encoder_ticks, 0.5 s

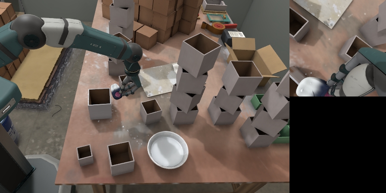R joints -48 58 62 60 10, 452 459 962, -48 -37 -80, 63 49 -60, 0, tips 12 36 124, 23 45 124, 5 49 126. Torso joints 711. Base. Camera 780 -154 1709, -23 63 -74, 91 42 8
1507,2712,2748,2734,2161,0,12,36,124,23,45,124,5,49,126,711,0,0,2048

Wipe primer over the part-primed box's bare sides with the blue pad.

1508,2793,2757,2644,2161,0,17,53,118,20,38,121,4,42,122,711,0,0,2048
